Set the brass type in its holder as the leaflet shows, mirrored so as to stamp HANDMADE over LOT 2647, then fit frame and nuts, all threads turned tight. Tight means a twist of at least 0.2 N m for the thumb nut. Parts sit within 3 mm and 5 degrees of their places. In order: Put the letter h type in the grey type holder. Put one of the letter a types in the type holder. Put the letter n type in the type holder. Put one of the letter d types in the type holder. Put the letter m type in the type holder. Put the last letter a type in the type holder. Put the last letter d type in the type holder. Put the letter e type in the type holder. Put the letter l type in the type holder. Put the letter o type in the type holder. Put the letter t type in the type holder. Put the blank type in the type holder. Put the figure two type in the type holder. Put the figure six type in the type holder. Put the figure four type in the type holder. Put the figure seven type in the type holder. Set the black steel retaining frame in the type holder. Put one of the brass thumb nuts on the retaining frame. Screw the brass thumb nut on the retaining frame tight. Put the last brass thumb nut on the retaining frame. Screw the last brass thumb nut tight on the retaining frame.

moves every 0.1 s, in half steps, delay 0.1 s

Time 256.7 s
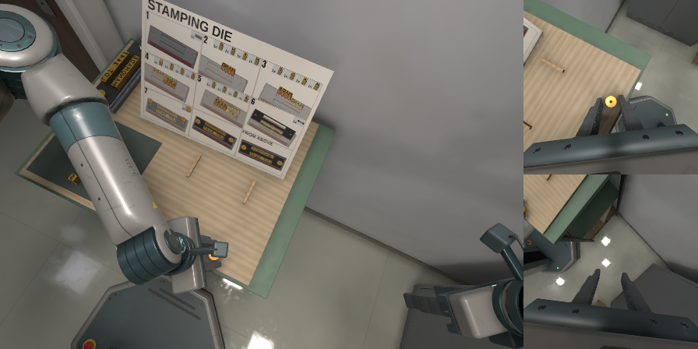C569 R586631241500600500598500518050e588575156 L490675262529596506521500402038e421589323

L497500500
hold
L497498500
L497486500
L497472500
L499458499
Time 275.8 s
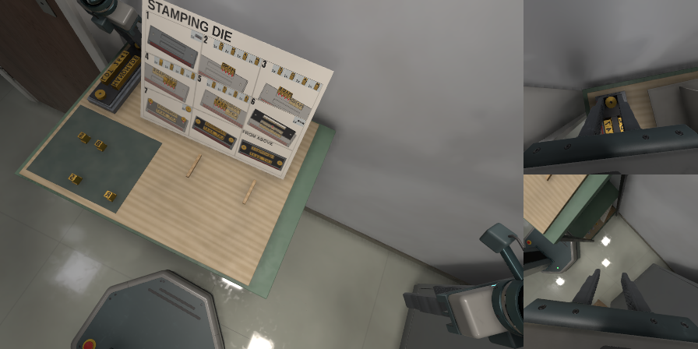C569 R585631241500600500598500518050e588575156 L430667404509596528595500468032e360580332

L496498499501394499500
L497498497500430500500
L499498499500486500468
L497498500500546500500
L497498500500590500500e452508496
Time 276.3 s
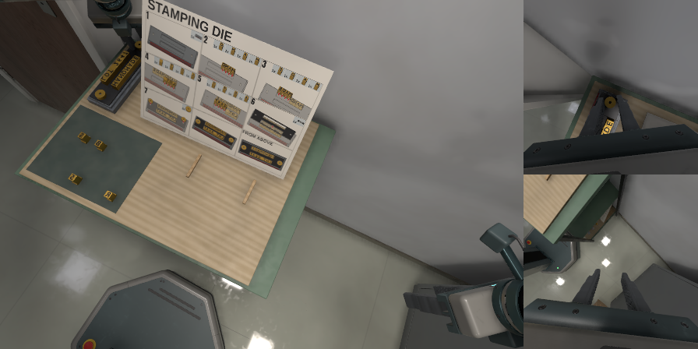C569 R586631241500600500598500518050e588574156 L430667404499596529600500504023e366579333

L499498499501610499500
L499498499501614499500
L499498499501614499500
L499498499503612500500e483528498
L499498499503610500500
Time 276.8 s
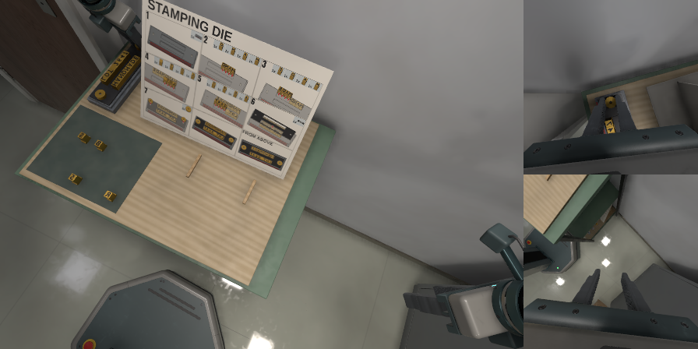C569 R585631241500600500598500518050e588574156 L431667404520596522575499434023e357583332

L499498499503594500500
L499498499501562499500
L499498499501532499500
hold
hold
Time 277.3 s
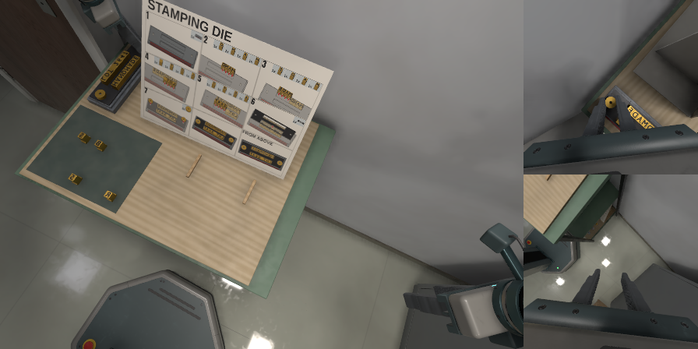C569 R586631241500600500598500518050e588574156 L431667404527596512542500409023e358586332

hold
hold
L497498500500468500510e499490499
L496498502500434500509
L496498502500408500500
L497496500501396499500e513468504
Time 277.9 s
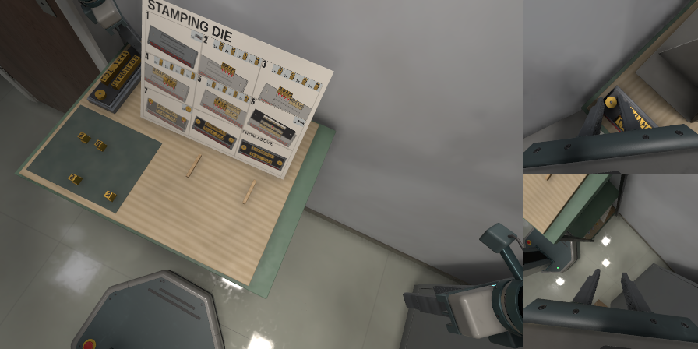C569 R585631241500600500598500518050e588575156 L430667404525596515553500415032e357585332

L499496499501390499500
L497498497501386499500
L497498497500380500500
L496498499500378500500
L497498500500406500500e564494505
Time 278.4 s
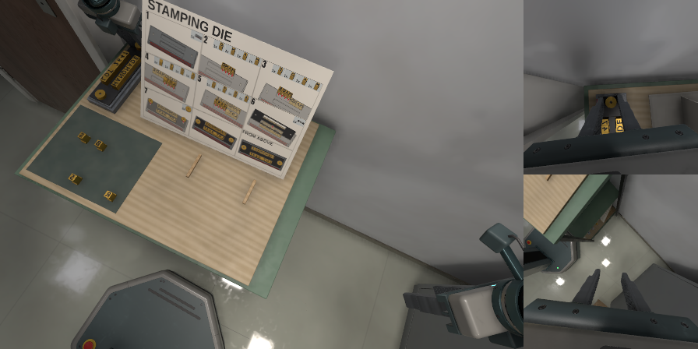C569 R585631241500600500598500518050e588575156 L430667404505596529598500482032e364579333

L497498500500448500468
L499496499500512500500
L497498497500566500500
L500498497501602499500e446514496
L500498497501614499500
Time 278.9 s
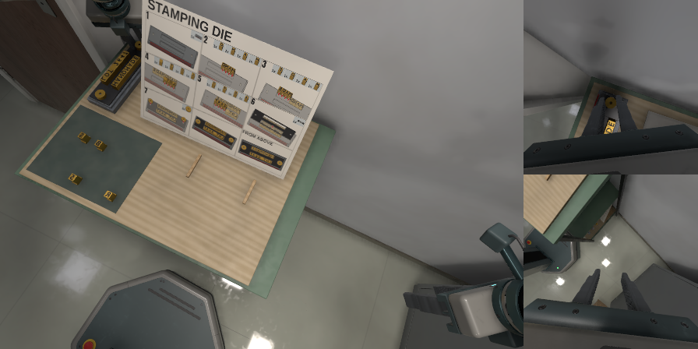C569 R586631241500600500598500518050e588574156 L430667405500596529600500499025e366579333

L498498496501614499500
L498498496501612501500
L498498496501610501500e491524497
L498498496501608501500
L497498497503582500500
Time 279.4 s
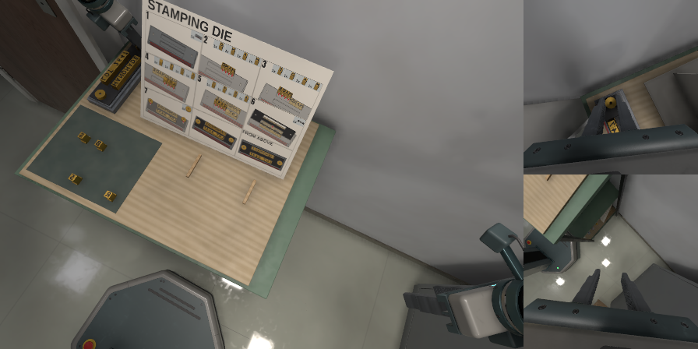C569 R585631241500600500598500518050e588574156 L431667404523596519566499425025e357584332

L497498497501548499510
L496498499500496500507
L496496499501450501500
Re500500508 L497496500501416501500e504474501
L497496500500398500500
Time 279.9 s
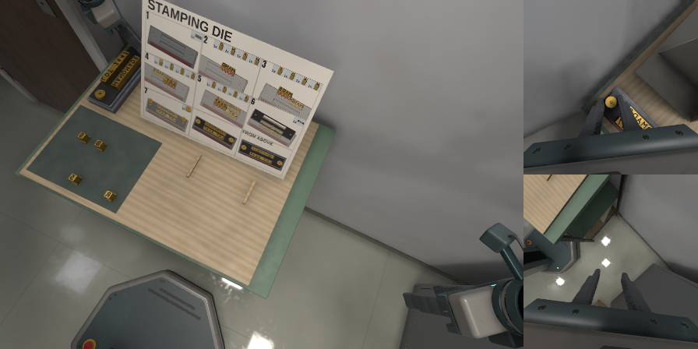C569 R585631241500600500598500518050e588574156 L430667404524596517557500418032e357584332

L497498500500392500500
L497498500500388500500
L497498500500380500500e561480508
Re502504507 L497498497501376499500
L497496497501398499500
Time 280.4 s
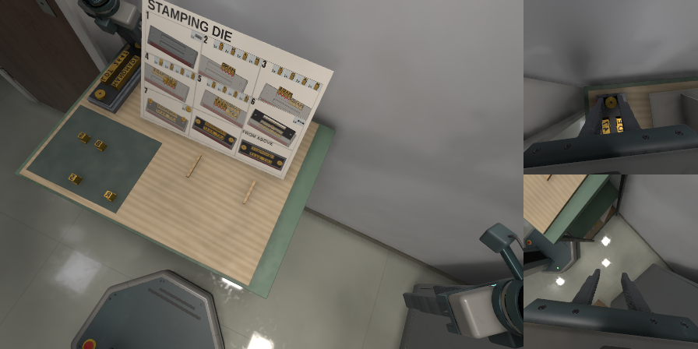C569 R585631241500600500598500518050e588574156 L430667404506596528598500479032e364579333

L497496497503438500468
L497498500500498500500
L500498500500558500500
L499498499500596500500e449512493
L499498499501612499500
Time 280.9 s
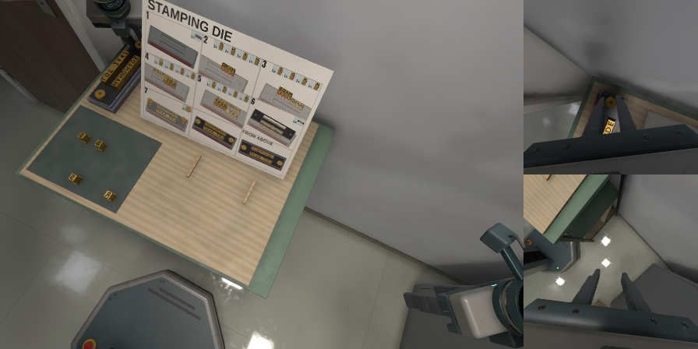C569 R586631241500600500598500518050e588575156 L430667404501596529600500495023e364579333

L499498499501616499500
L499498499501614499500e473522497
L499498499501612499500
L499498499503608500500
L499498499503588500500
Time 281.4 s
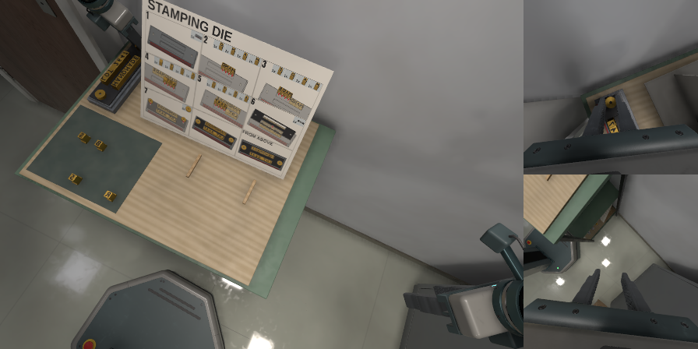C569 R585631241500600500598500518050e588574156 L431667404520596521573499432023e357582332

L499498499503554500510
L497498500503506500509
L497498500501456499500
L496498499500422500500e501476501
L499498499500402500500
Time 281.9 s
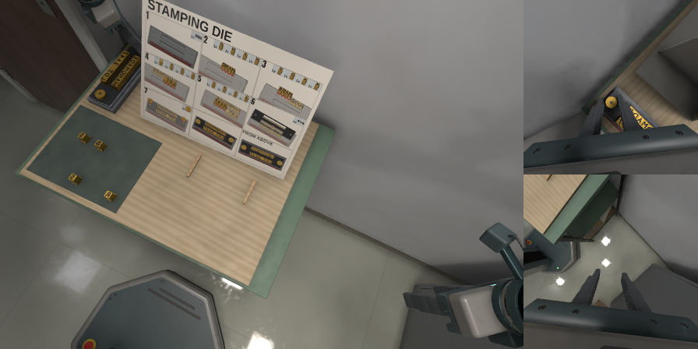C569 R585631241500600500598500518050e588574156 L430667404526596515550500413032e357585332

L499498499500392500500
L499498499500388500500
L496498499501382499500e551480507
L496498499501376499500
L496496499501392499500
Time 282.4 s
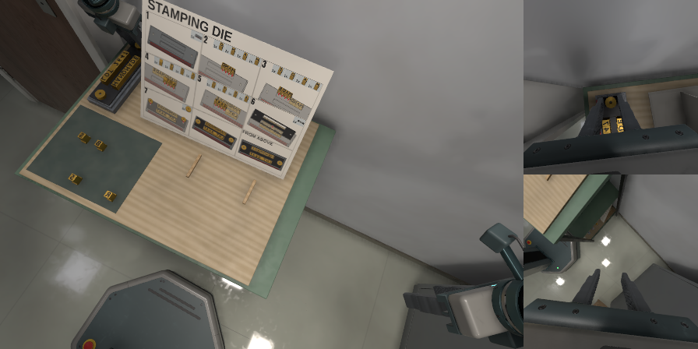C569 R585631241500600500598500518050e588575156 L430667404510596528595500468032e361580332

L497496500500428500500
L497496500500486500468
L497498500500546500500e480502498
L497498497500590500500
L500498497501612499500
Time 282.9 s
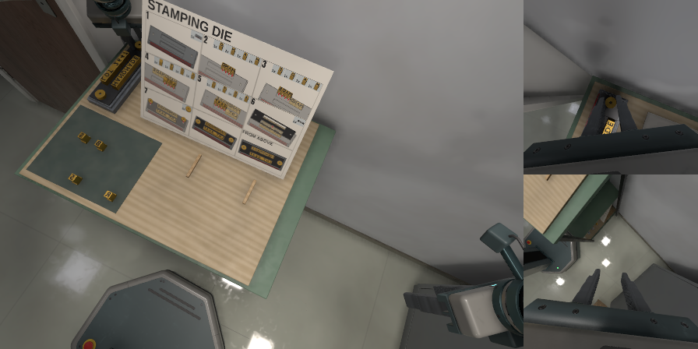C569 R586631241500600500598500518050e588575156 L430667404499596529600500505025e367578333

L500498497501616499500
L498498496501614499500e467526497
L498498496500612500500
L497498497501610501500
L497498497503594500500
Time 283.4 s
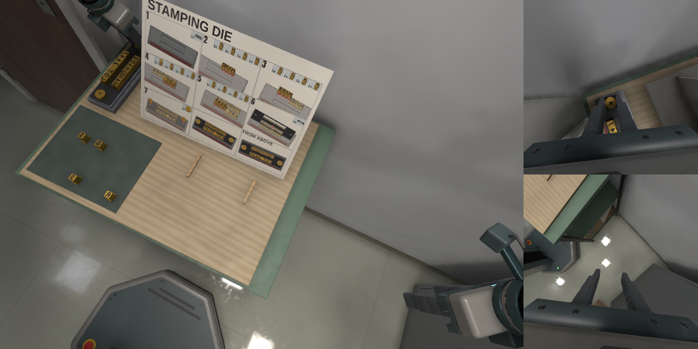C569 R585631241500600500598500518050e588574156 L431667404521596520570499429025e357583332

L497498497503562500500
hold
hold
hold
L496498499500502500500
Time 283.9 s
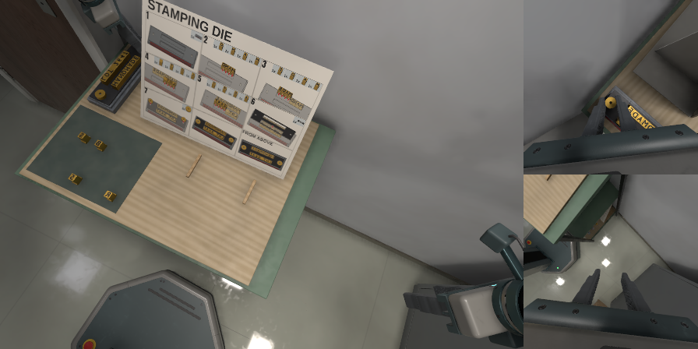C569 R586631241500600500598500518050e588574156 L431667404527595512542500409025e358586332

hold
hold
hold
hold
L494498500501466501510
L494498500500432500507e499480501
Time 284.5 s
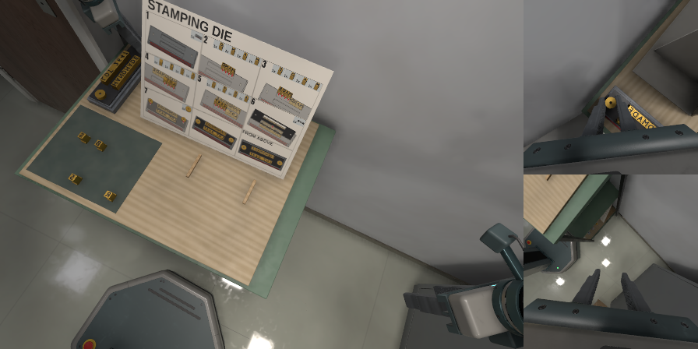C569 R586631241500600500598500518050e588574156 L431667404528595512541500409025e358586332

L497498500500406500500
L499496499500396500500
Re500500508 L499498499500390500500e533470506
L499498499500386500500
L497498500500380500500
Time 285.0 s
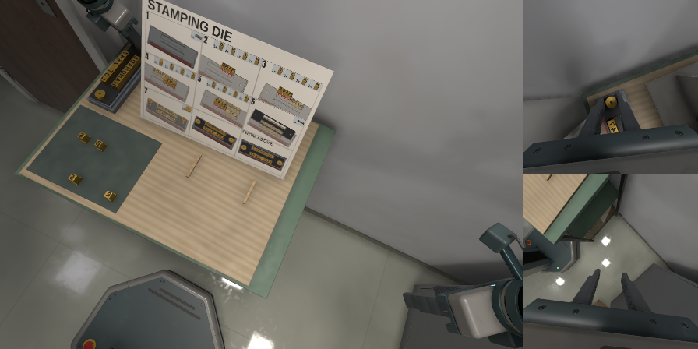C569 R585631241500600500598500518050e588575156 L430667404514596526588500452032e360580332

L496498499500378500500
L496496499501406499500e564494508
L496496499503448500468
L496496499501512499500
L499498499500566500500
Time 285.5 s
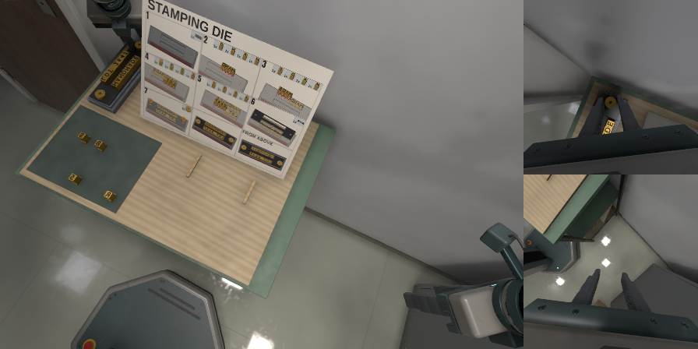C569 R586631241500600500598500518050e588574156 L430667404497596529599500512024e367578333

L499498499500602500500e450514495
L499498499500614500500
L500498497501614501500
L499498499503612500500
L499498499503610500500e490528499
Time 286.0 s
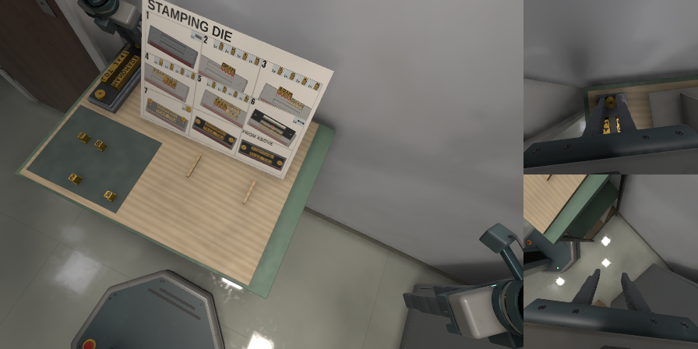C569 R585631241500600500598500518050e588574156 L431667404516596525585500448023e358581332

L499498499503608500500
L497498497503582500500
L497498497501548499510
L497498500501496499509
L497498500500448500500
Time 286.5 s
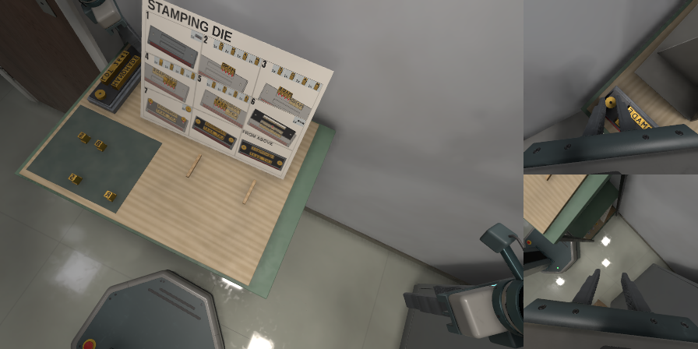C569 R586631241500600500598500518050e588574156 L431667404527596512544499410033e357585332

L497498500501416501500
L497498500501398501500
L497498500501392499500
L499498499501388499500
L496498499500382500500e555486508
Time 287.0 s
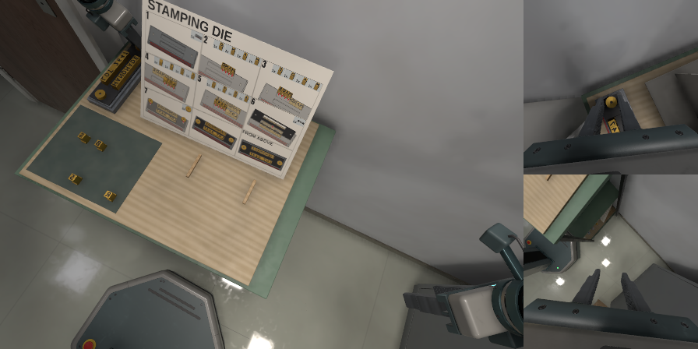C569 R585631241500600500598500518050e588574156 L430667404517596524582500443032e358582332

L499496499500376500500
L496496499500398500500
L499498499501438499468
Re500500506 L499498499501498499500e507498501
L499498499501558499500e472500498
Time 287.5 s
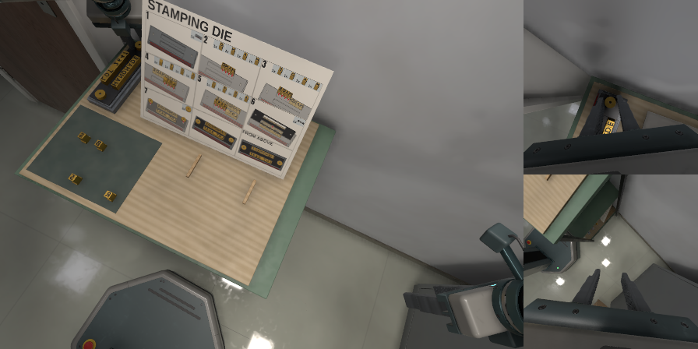C569 R586631241500600500598500518050e588574156 L430667404497596529599500511025e367580333

Re502510507 L499498499500596500500
L499498499500612500500
L499498499501616499500
L499498499501614499500
L499498499501612499500
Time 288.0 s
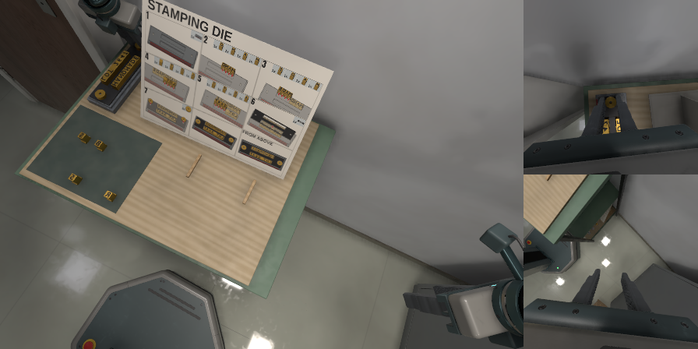C569 R585631241500600500598500518050e588575156 L430667404515596525587500450025e358582332

L499498499503608500500e503528500
L499498499503588500500
L499498499503556500510
L497498500503506500507
L497498500501456501500
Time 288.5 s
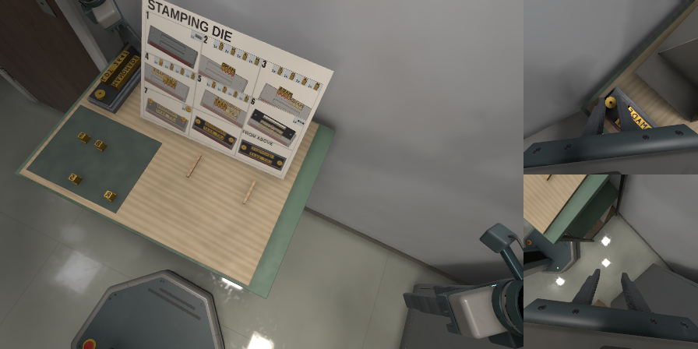C569 R586631241500600500598500518050e588575156 L431667404527596513545499411030e358586332

L496498499500420500500
L499496499500400500500e511474502
L496498499501392499500
L499498499501388499500
L497498500500382500500e557480507
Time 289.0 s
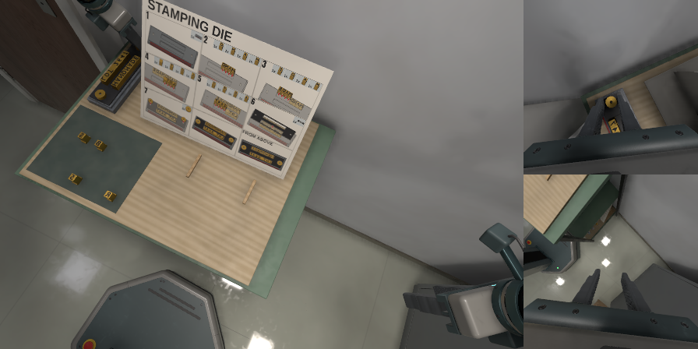C569 R585631241500600500598500518050e588575156 L430667404517596524580500440032e357582332

L499498499500378500500
L496496499500394500500
L497498497501430499500
L496496499501486499468e514500502
L496498499500546500500
